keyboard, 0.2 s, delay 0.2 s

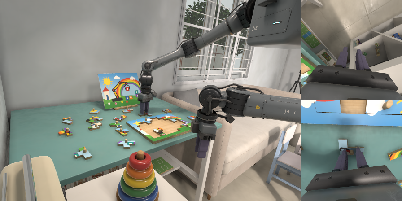R -12 379 1065, 0 100 0, -65 0 -76, 28. L 208 335 549, 0 100 0, -3 0 -100, 28. Base. Camera 408, 2 27 96, 100 -8 0

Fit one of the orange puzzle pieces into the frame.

R> x28
